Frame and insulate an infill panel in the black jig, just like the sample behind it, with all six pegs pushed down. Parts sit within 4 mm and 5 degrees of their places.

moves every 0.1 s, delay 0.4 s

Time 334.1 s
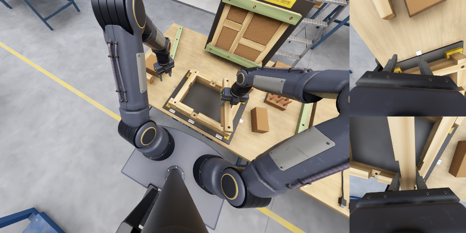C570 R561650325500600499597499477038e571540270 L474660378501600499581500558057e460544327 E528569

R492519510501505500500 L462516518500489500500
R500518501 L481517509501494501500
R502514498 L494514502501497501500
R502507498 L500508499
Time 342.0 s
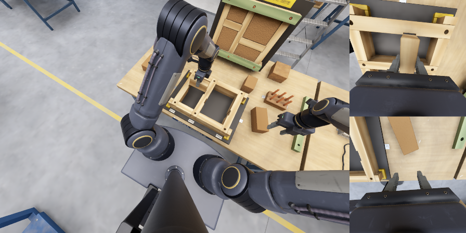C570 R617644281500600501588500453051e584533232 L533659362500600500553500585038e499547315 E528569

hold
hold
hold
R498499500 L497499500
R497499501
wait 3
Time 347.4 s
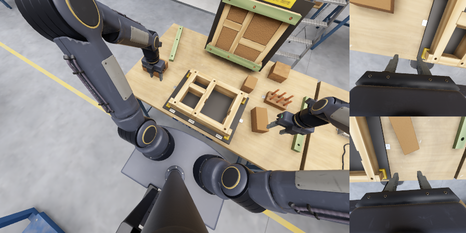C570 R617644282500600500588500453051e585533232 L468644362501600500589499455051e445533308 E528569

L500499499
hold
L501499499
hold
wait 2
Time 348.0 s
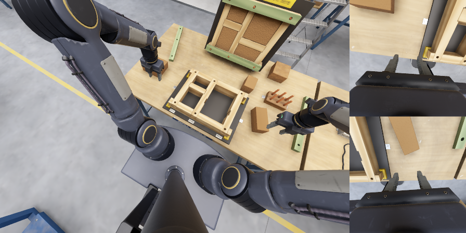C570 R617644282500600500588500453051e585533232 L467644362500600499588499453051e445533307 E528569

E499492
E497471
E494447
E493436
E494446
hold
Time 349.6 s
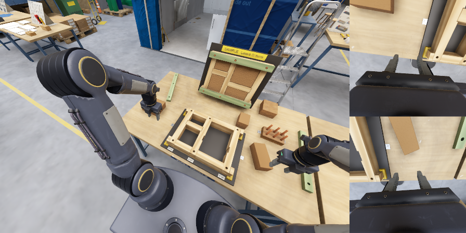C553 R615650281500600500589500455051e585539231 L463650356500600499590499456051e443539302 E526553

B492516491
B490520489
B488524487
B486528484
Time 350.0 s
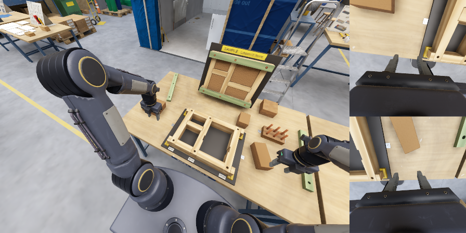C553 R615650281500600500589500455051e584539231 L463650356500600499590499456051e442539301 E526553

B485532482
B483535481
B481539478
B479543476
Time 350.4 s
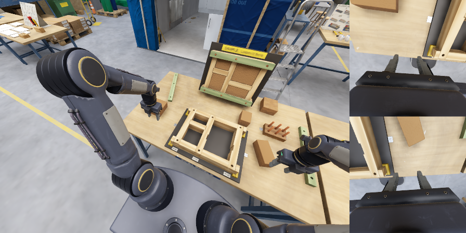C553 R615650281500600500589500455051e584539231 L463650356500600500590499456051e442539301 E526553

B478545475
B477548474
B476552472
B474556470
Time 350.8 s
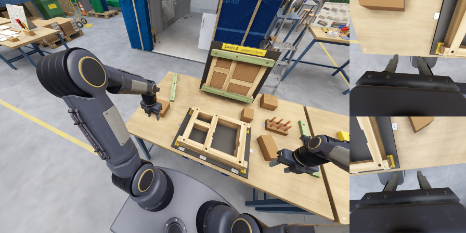C553 R615650281500600500589500455051e587539232 L463650356500600500590499456051e444539301 E526553

B473557469
B471560467
B471561466
B470564464
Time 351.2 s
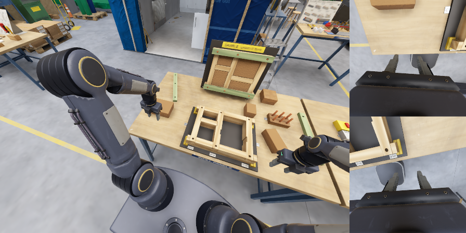C553 R615650281500600500589500455051e585539231 L463650356500600499590499456051e443539302 E526553

B469566463
B469566464
B468568463
B468569462
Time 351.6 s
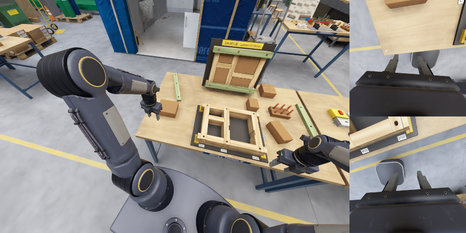C553 R615650282500600500589500455051e584539231 L463650356500600500590500456051e442539302 E526553

B467570462
B467571462
B467571461
B467571461
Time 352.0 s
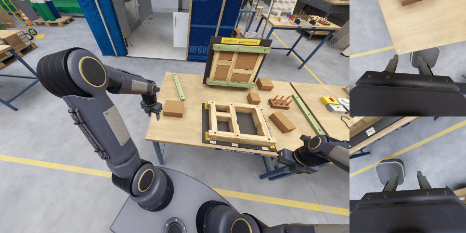C553 R615650282500600500589500455051e584539231 L463650356500600500590499456051e442539302 E526553

B468570462
B467572461
B468570461
B467570461
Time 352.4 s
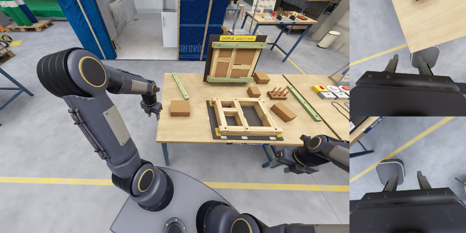C553 R615650282500600501589500455051e585539231 L464650357501600499590499456051e443539302 E526553

B469566464
B469566464
B469565464
B470563465
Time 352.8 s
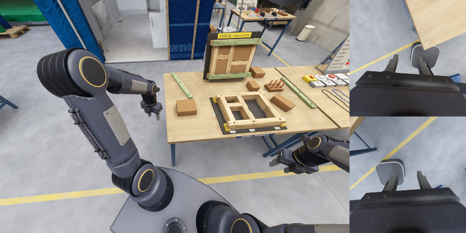C553 R615650281500600501589500455051e585539231 L464650356501600500590499456051e443539302 E526553

B472560467
B472560467
B474555470
B474554471
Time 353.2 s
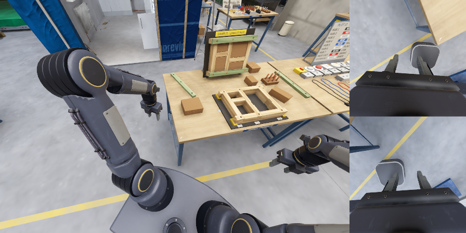C553 R615650282500600501589500455051e585539231 L464650357501600499590499456051e444539302 E526553

B476549473
B477548473
B480544476
B480541477
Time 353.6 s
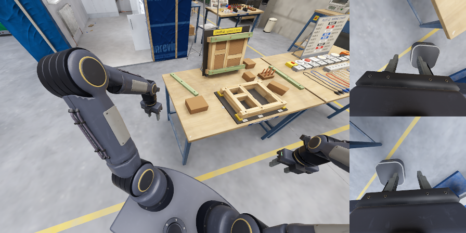C553 R615650282500600500589500455051e585539231 L464650356501600499590499456051e443539302 E526553

B482537479
B483534481
B486530484
B487526486
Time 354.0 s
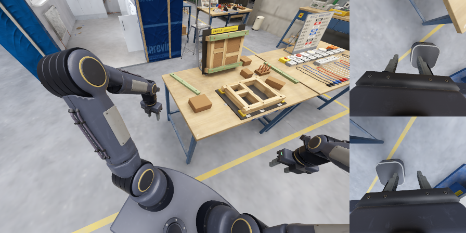C553 R615650281500600500589500455051e585539231 L464650356501600499590499456051e443539302 E526553

B489522488
B491519489
B493515492
B494511494
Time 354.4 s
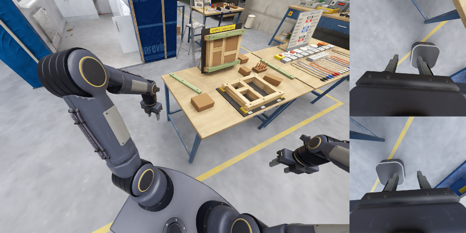C553 R615650281500600500589500455051e585539231 L464650356501600499590499456051e443539302 E526553

B496506497
hold
hold
hold
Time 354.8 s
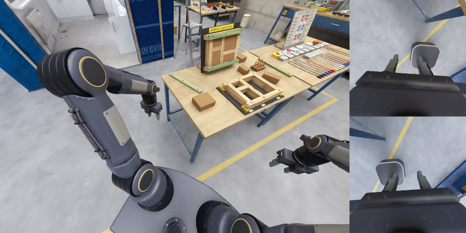C553 R615650281500600500589500455051e585539231 L464650356501600499590499456051e443539301 E526553

hold
hold
hold
B500502499
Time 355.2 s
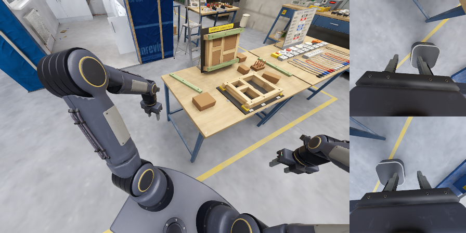C553 R615650281500600500589500455051e584539231 L463650356500600499590499456051e443539302 E526553

B500505497
B501509495
B501513494
B502516492
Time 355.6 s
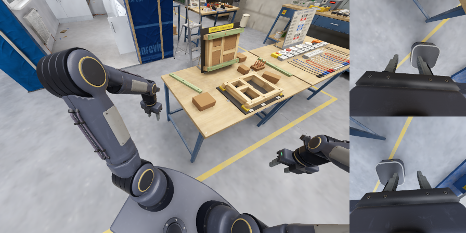C553 R615650281500600500589500455051e584539231 L463650356500600500590499456051e442539302 E526553

B502520490
B502523488
B502526487
B503530485
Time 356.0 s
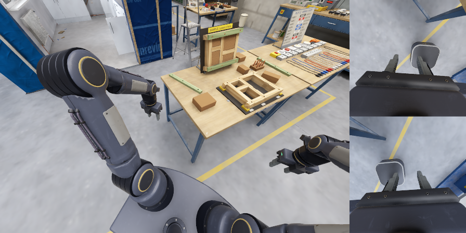C553 R615650281500600500589500455051e584539231 L463650356500600500590499456051e443539302 E526553

B503534483
B504537481
B504540480
B504543478
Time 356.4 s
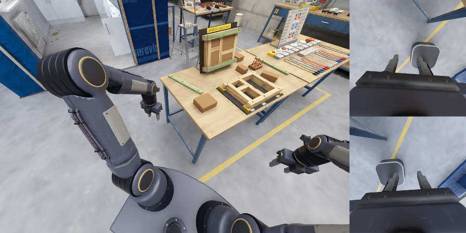C553 R615650281500600500589500455051e586539231 L463650356500600500590499456051e443539301 E526553

B505546476
B505549475
B505552474
B506554472
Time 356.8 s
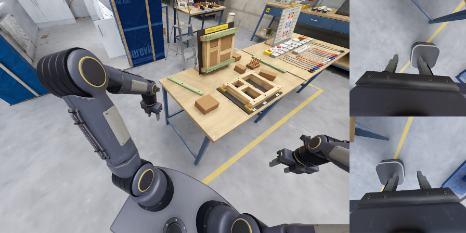C553 R615650281500600500589500455051e584539231 L463650356500600499590499456051e442539302 E526553

B507558470
B506559470
B506561469
B507563468
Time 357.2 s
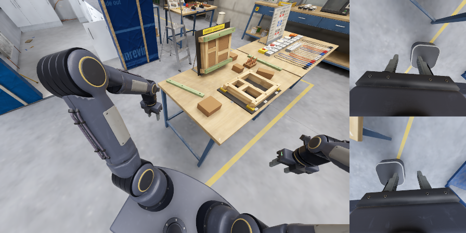C553 R615650282500600501589500455051e584539231 L463650357500600500590499456051e442539302 E526553

B507565467
B508567466
B508571464
B508570465
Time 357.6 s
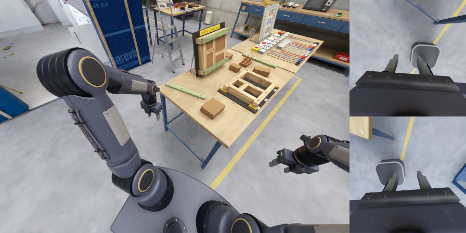C553 R615650282500600500589500455051e587539230 L463650356500600500590499456051e445539300 E526553

B508572463
B509575462
B509575462
B509577461
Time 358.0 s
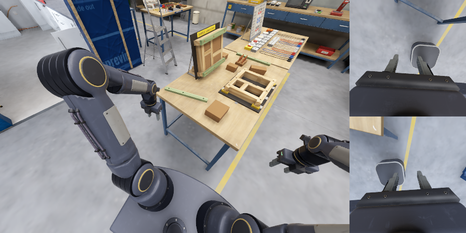C553 R615650281500600500589500455051e588539230 L464650356500600499590499456051e445539299 E526553

B509578460
B509577460
B509578460
B509577461
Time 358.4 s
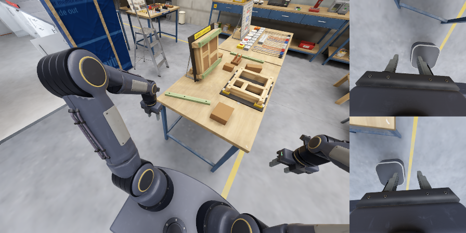C553 R615650282500600500589500455051e584539231 L463650357500600500590499456051e442539302 E526553

B510579460
B510579460
B509579460
B509578460
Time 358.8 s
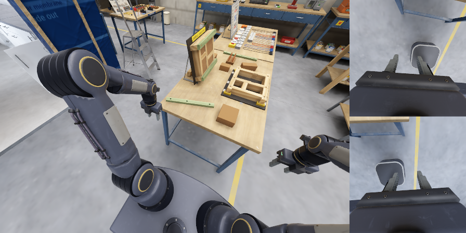C553 R615650282500600500589500455051e585539231 L464650357500600499590499456051e443539302 E526553

B509579459
B509579460
B509575462
B509574462
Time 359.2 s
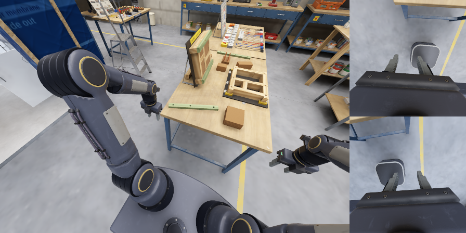C553 R615650282500600500589500455051e585539231 L464650356500600499590499456051e443539302 E526553

B509576461
B508574462
B508571464
B508570464
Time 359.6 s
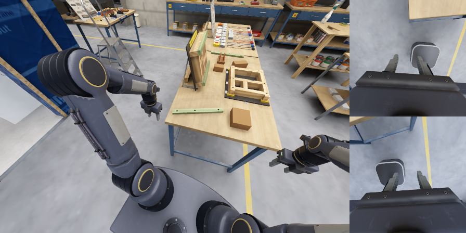C553 R615650282500600500589500455051e584539231 L463650357500600500590499456051e442539302 E526553

B508568466
B508567466
B507563468
B507563468
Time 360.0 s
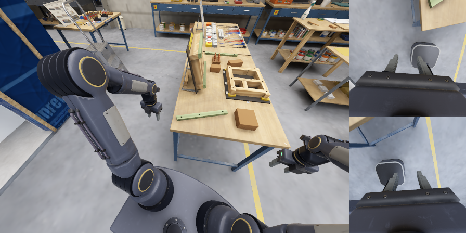C553 R615650281500600500589500455051e585539231 L464650356501600499590499456051e443539302 E526553

B507561469
B506557471
B506555472
B505553473
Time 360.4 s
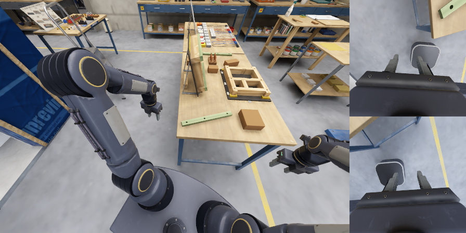C553 R615650282500600500589500455051e584539231 L463650356500600499590499456051e442539302 E526553

B505550474
B505546476
B505543478
B504540480
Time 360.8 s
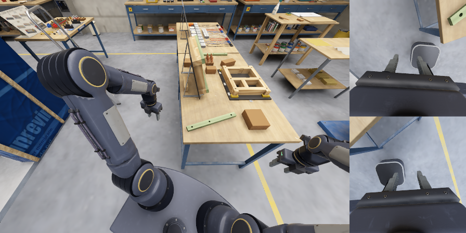C553 R615650281500600500589500455051e585539231 L464650356501600499590499456051e443539302 E526553

B504537481
B503534483
B503532484
B502528486
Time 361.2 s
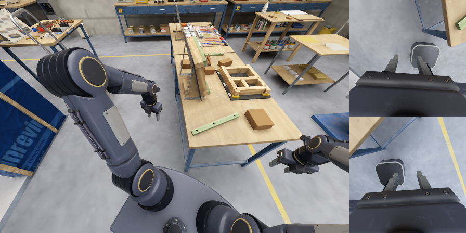C553 R615650281500600500589500455051e585539231 L464650356500600499590499456051e443539301 E526553

B502523488
B502520490
B502517491
B501514493
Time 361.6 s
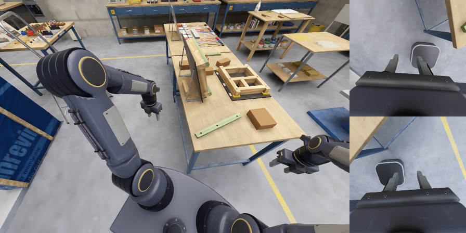C553 R615650281500600500589500455051e585539231 L464650356501600499590499456051e443539301 E526553

B501510495
B501506497
hold
hold
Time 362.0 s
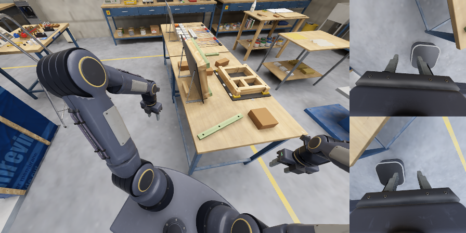C553 R615650281500600500589500455051e585539231 L464650356501600499590499456051e443539301 E526553

hold
hold
hold
hold
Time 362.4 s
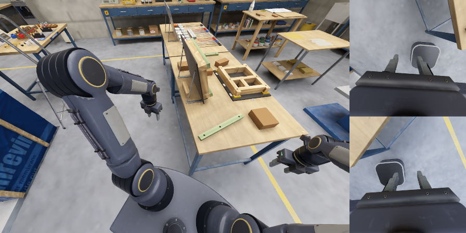C553 R615650281500600500589500455051e585539231 L464650356501600499590499456051e443539301 E526553

B501504498
B502511494
B504519490
B506527486
B508534482
B510540479
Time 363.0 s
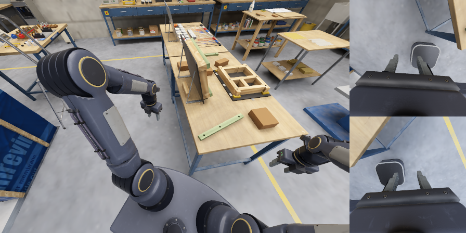C553 R615650282500600501589500455051e584539231 L463650356500600500590499456051e442539302 E526553

B511548475
B513553472
B514559468
B515562467
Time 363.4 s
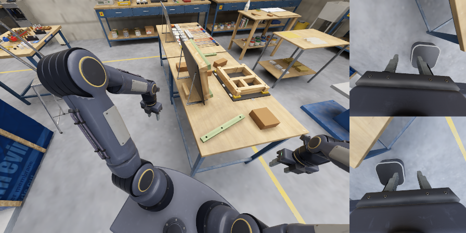C553 R615650282500600500589500455051e584539231 L463650357500600500590499456051e442539302 E526553

B516567464
B517568464
B517569463
B518571463
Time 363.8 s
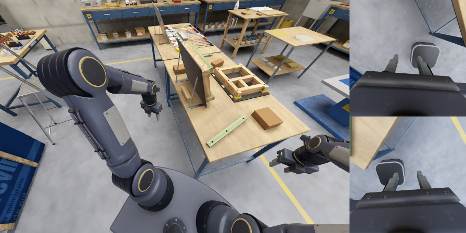C553 R615650282500600500589500455051e585539231 L464650356500600499590499456051e443539302 E526553

B518573461
B518571462
B517568464
B517567465
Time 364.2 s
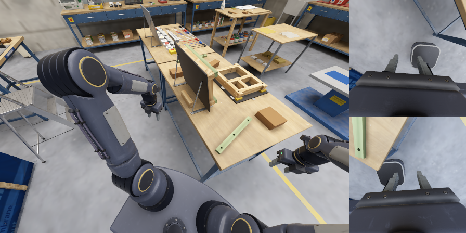C553 R615650282500600500589500455051e581539232 L463650357500600499590499456051e440539305 E526553

B515563466
B514559468
B513554472
B511548475
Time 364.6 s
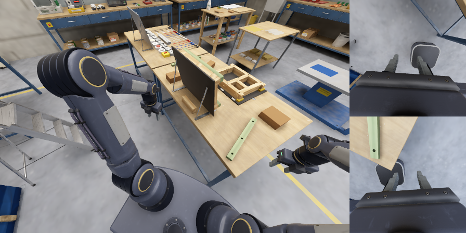C553 R615650282500600500589500455051e582539232 L463650356500600499590499456051e441539305 E526553

B510542477
B508534482
B506527486
B504520489
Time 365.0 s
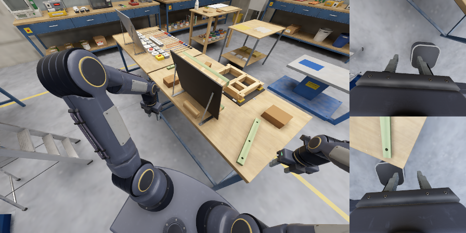C553 R615650281500600500589500455051e583539232 L464650356501600499590499456051e441539304 E526553

B503512494
hold
hold
hold
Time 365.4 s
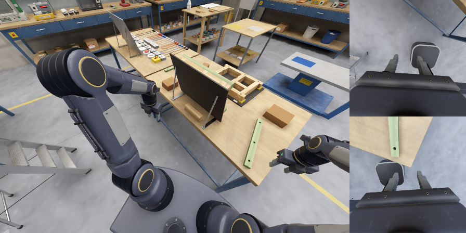C553 R615650281500600500589500455051e584539230 L464650356501600499590499456051e443539302 E526553

hold
hold
L503501501500505500521
L509503504501511501500
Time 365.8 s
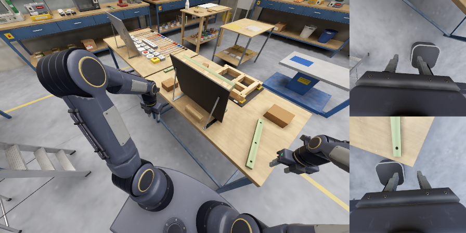C553 R615650281500600500589500455051e584539231 L463650356500600499590499456051e443539301 E526553

L518505508502521502500
L525508511503530503500
L530510514504536504500
L531510515505537503500
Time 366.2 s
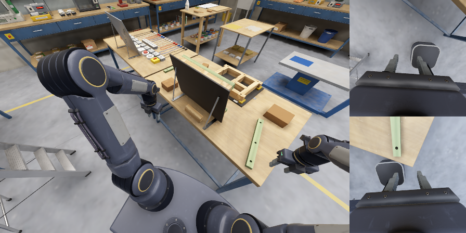C553 R615650281500600500589500455051e585539231 L464650357500600499588499453051e443539302 E526553

L532510516505539502500
L533510516505540502500
L533510515505538501500
L534510515506538500500
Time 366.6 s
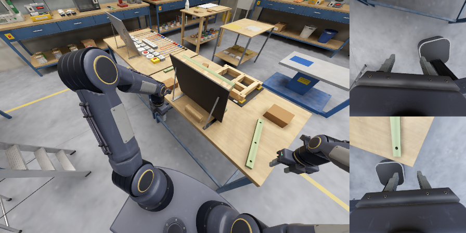C553 R615650281500600500589500455051e584539231 L475654362496600505558506419072e449542310 E526553

L534510516506539499500
L535510516506539498500
L539512518505539497500
L543513521505538497500
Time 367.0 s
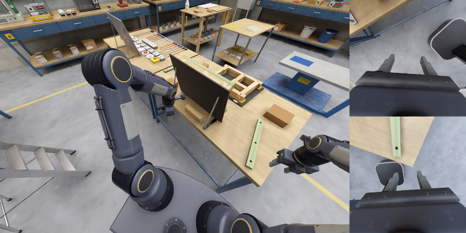C553 R615650281500600500589500455051e584539231 L490658369499599513505513401072e454547318 E526553

L545514526504533498500
L546515529503527498500
L539513526502517498500
L531510522501509499500
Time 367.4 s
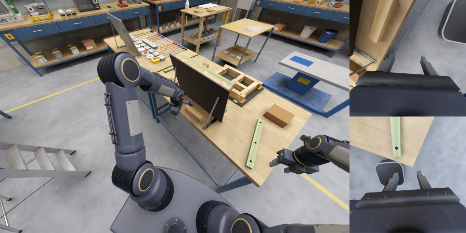C553 R615650281500600500589500455051e584539231 L503663375510598517457520412072e456552325 E526553

L522506516500504499500
L516504511500503499500
L507502506
hold
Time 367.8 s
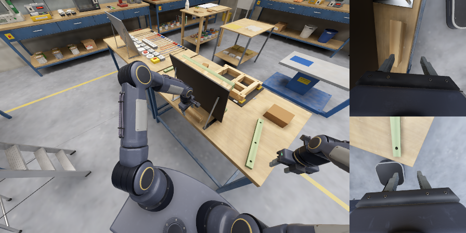C553 R615650281500600500589500455051e584539230 L523670387519597516426525437072e463568338 E526553

hold
L499499499
hold
hold
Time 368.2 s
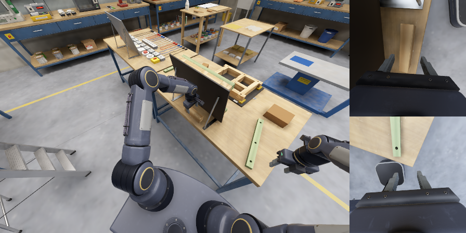C553 R615650281500600500589500455051e584539230 L529671391520597514424525440072e466572341 E526553

L503503501501500501500
L506508502
L507518503
L506526504
L506527505
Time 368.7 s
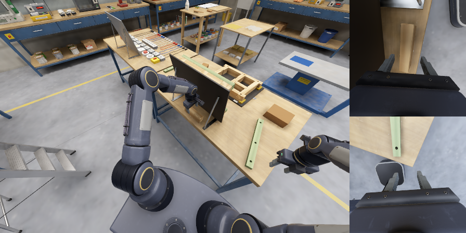C553 R615650281500600500589500455051e584539230 L529671391520597515424525440072e467572341 E526553

L504524504
L503518502
L501511501
L501505500
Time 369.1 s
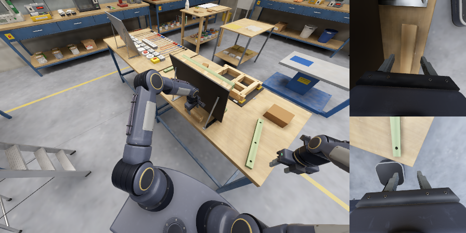C553 R615650281500600500589500455051e584539230 L532680393519597515424525440072e471579344 E526553

hold
hold
L499499499500500500460
L499499499500500500460
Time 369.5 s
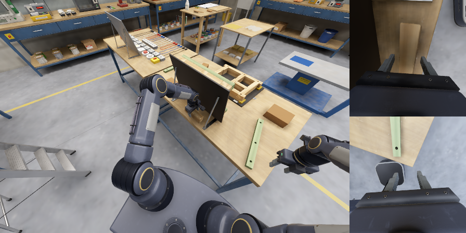C553 R615650281500600500589500455051e584539230 L533687394519597515424525440072e473583346 E526553

L499499499500500500460
L499499499500500500460
hold
hold
hold
